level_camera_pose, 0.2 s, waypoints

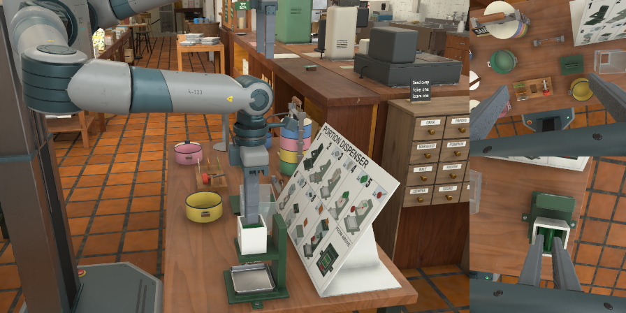R 28 441 771, 0 100 0, 14 0 -99, 14. L 87 166 1265, 0 100 0, 13 0 -99, 128. Base. Camera 624, -1 37 93, 100 2 0
R507610443500600500514500401014 L522541566500600500513500401128 B500500500

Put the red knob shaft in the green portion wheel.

R505606452502600501514500401022
